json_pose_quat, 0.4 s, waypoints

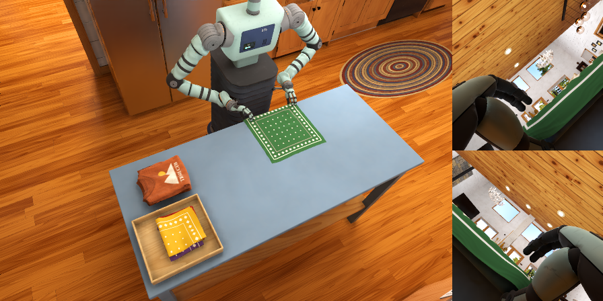R 331 -137 842, 80 25 -55, 52 16 84, 55, tips 13 5 104, 18 73 105, 3 73 105. L 327 137 843, 81 -22 -55, -53 14 -84, 56, tips 13 -5 105, 18 -74 105, 3 -73 106. Base. Camera 1230 -733 2098, -50 26 -82, 42 91 3
{"right": {"position": [0.331, -0.137, 0.842], "rotation": [0.283, 0.521, 0.708, 0.384], "gripper": 0.055, "thumb": [0.013, 0.005, 0.104], "index": [0.018, 0.073, 0.105], "middle": [0.003, 0.073, 0.105]}, "left": {"position": [0.327, 0.137, 0.843], "rotation": [0.289, -0.535, 0.698, -0.378], "gripper": 0.056, "thumb": [0.013, -0.005, 0.105], "index": [0.018, -0.074, 0.105], "middle": [0.003, -0.073, 0.106]}, "base": [0.000, 0.000, 0.000]}

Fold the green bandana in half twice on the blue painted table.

{"right": {"position": [0.327, -0.137, 0.870], "gripper": 0.056, "index": [0.018, 0.074, 0.105]}, "left": {"position": [0.322, 0.137, 0.870], "index": [0.018, -0.073, 0.105], "middle": [0.003, -0.074, 0.106]}}
